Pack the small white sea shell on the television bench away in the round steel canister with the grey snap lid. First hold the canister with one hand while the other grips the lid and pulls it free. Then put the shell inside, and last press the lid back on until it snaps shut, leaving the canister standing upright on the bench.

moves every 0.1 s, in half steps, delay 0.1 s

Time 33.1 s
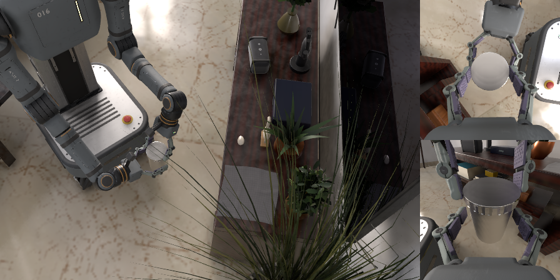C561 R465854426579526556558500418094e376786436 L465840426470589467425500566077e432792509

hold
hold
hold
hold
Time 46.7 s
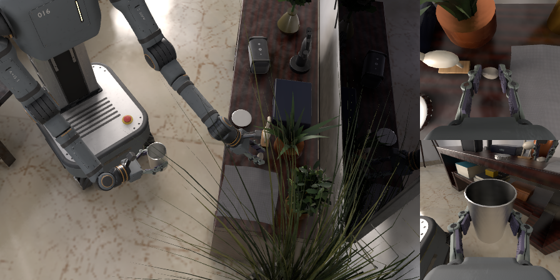C561 R466855426579527556558500419068e376786436 L559841423569572493490500400036e468777485

L464448506
L477466504
hold
hold
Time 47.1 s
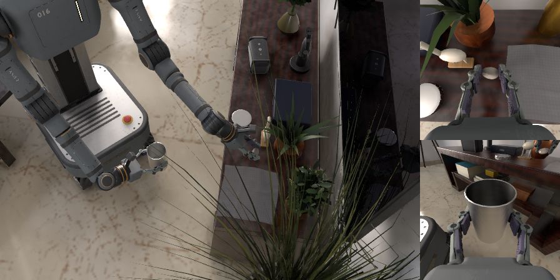C561 R465854426579526556558500419068e376786436 L554833423569572493490500401036e463781489

hold
hold
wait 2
L488494498500508500500
L478492496500518500500
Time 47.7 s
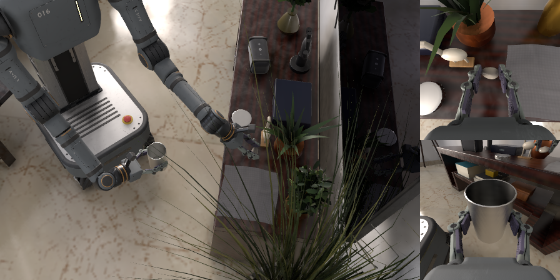C561 R465854426579527556558500419068e376786436 L553832423569572493490500400036e462781490

L463488493502532500500
L451484491502544500500
L443482490504550501500
L439482489502554500500
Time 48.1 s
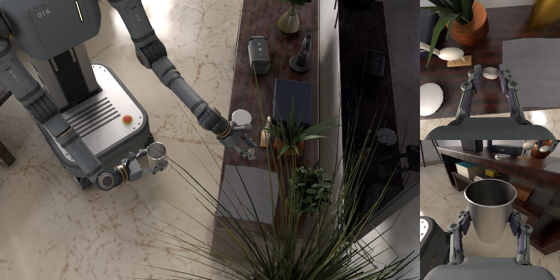C561 R465854426579526556558500419068e376786436 L549831422567572485478501403036e459784494

L439484489502556500500
L439486489502556500500
L439486489502556500500
L437488489504556501500
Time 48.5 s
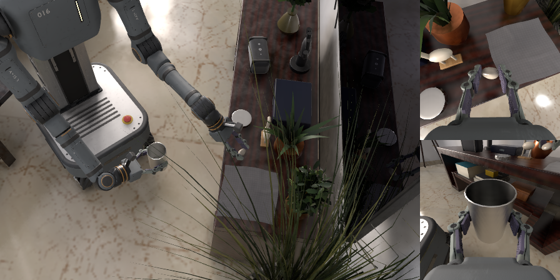C561 R465854426579526556558500419068e376786436 L540829421560573468451502413036e455788503

L437492489504556501500
L437494489504558501500
L439496489502558500500
L439496489502558500500
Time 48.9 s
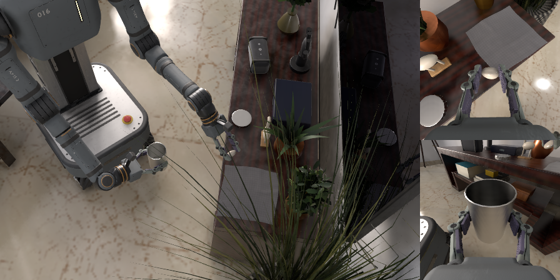C561 R465854426579526556558500419068e376786436 L531828419549574453428503430036e453790509

L439498491502556500500
R498498498 L439498491504556501500
R495500491497500508500 L439500491504556503500
R491502482493498517500 L439500491504556503500
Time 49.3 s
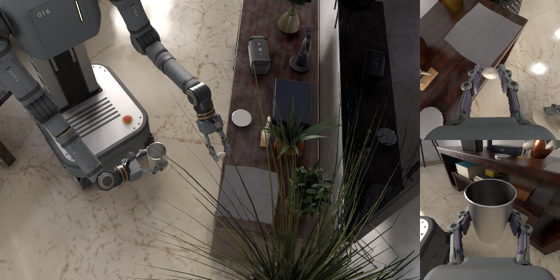C561 R465854426579526556558500419068e376786436 L521828417533575442411504454036e453791514

R483506471489494528500 L439502491504558503500
R477508459485492538500 L440502493502558500500
R474510453484492546500 L440504493502558500500
R471510448481492549500 L440504493502556500500
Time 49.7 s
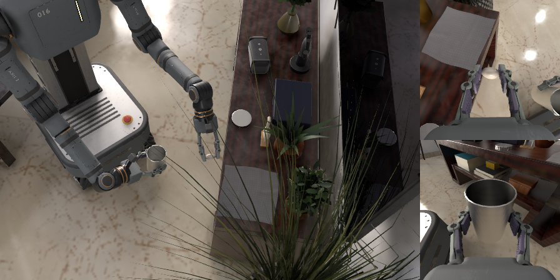C561 R464855422573538556560503420068e375787437 L512828416514576437402504482036e455790516

R471510446481492549500 L441504491504556503500
R471510446479490549500 L440504493504556503500
R471510446479490549500 L440506493504556503500
R471508446479490551500 L440506493502556500500
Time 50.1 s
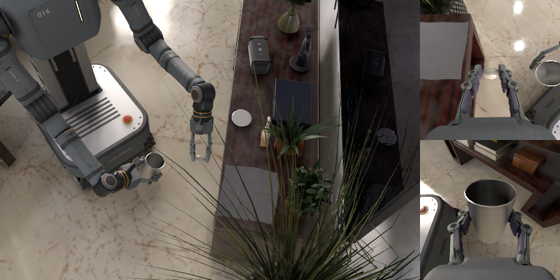C561 R459857415558560555562511422068e376786435 L503829415495577437401503512036e456790515

R471508446479490551500 L440506493502556500500
R471508448481490549500 L440504495504556501500
R474506455482492542500 L440504495504556501500
R478504464486494534500 L440504495504556501500
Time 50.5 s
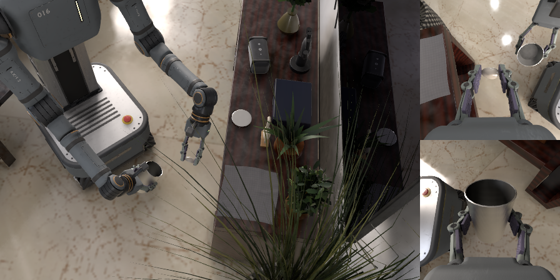C561 R455859407537578550562519424068e381782431 L495830414477578442408503540036e457789510

L440504495504556501500
L442504496504556501500
L442504496504556501500
R498498500500500502500 L442504496504556501500
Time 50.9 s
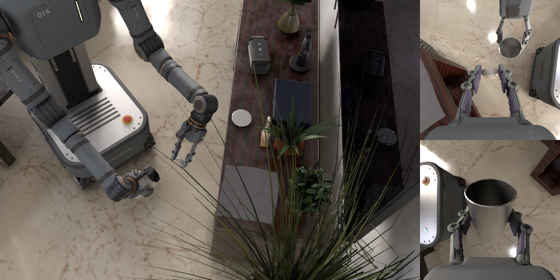C561 R453860402524586546561524424068e385779427 L486832413461579453424501565036e457788503

L440506495504554503500
L440510493502550502500
L439522487502538500500
L438534481502524500500
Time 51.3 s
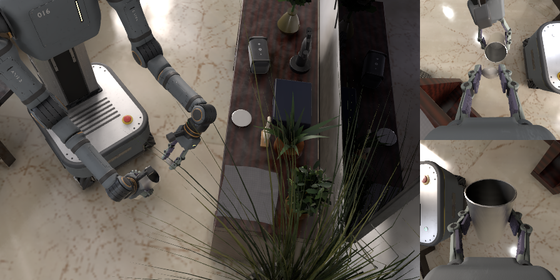C561 R453860402523586546560524424068e385778427 L477833412449579467445499584036e456786495

L441544477
L445546476
L451544477
L457540480498500500511
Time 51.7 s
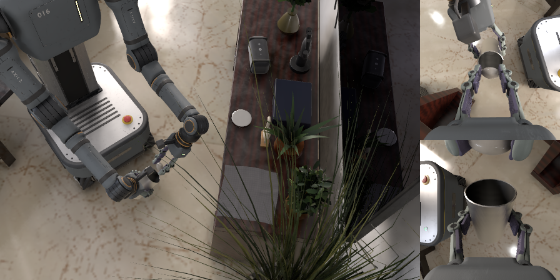C561 R453860402523586546560524424068e385778427 L468839409445579473455498589036e452785490

L470528487
L481514493
hold
hold
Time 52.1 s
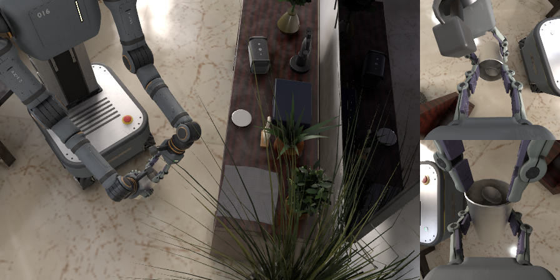C561 R453860402523586546560524424068e385778427 L463844406445579473455499589048e449785488

hold
L515484509500500498500
L529470517
R498496502498498500500 L544450528503498496500
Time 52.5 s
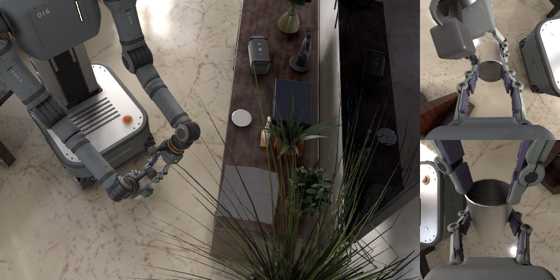C561 R453860402523586546560524424068e385778427 L463844406445579473455499589048e448785488

R500496502 L547438535503494496500
R503494509501500492500 L538434537503488496500
R509492518507504483500 L524434537503484494540
R517490529511506472500 L510442534505480495540
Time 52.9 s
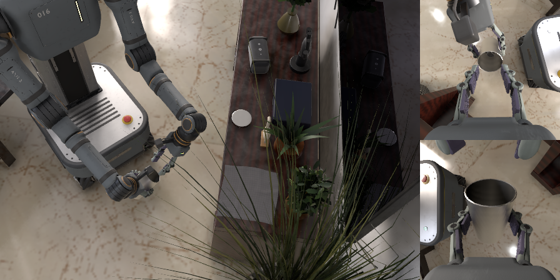C561 R453860402523586545561524424068e385779427 L469836411448581472452499588048e451786492

R522488538515508462500 L500448533505476493540
R527484543518510454500 L494460532507476493540
R528482546519510451500 L490470531507474493534
R530482548519512451500 L487480528505476493500
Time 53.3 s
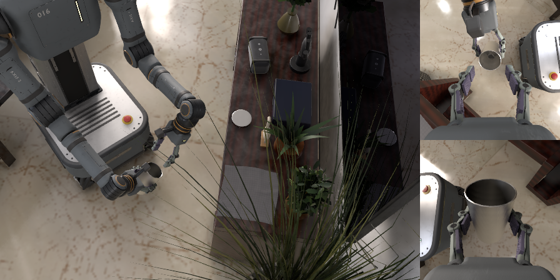C561 R456859407539578550562518424068e381782431 L471828416454583469442499582073e448789498

R530482548519512451500 L485490528506476491500
R530482548519512451500 L483500527506476491500
R528480548519510449500 L481508525506476491500
R526480547519510449500 L482514523505476493500
